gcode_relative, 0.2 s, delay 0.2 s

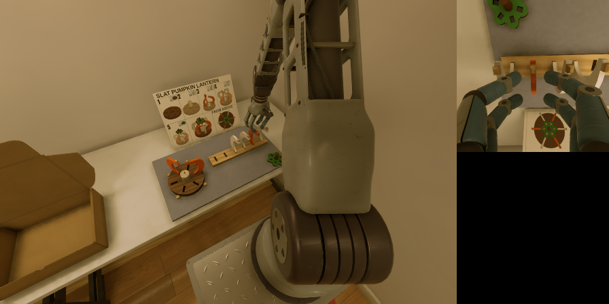R 689 -251 163, 0 0 -100, -3 100 0, 30, tips 19 -22 146, 18 23 147, -18 23 147, -18 -23 147. Base. Head -27 51. Camera 182 156 746, 56 -29 -78, -45 -89 0

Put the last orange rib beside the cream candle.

G91 G1 X-0.1 Y0.0 Z-11.2 A0.0 B0.0 C0.0 S15.3
M100 (thumb) 0.0 3.1 0.0
M100 (index) 0.0 -2.6 0.0
M100 (middle) 0.0 -2.6 0.0
M100 (ring) 0.0 3.1 0.0
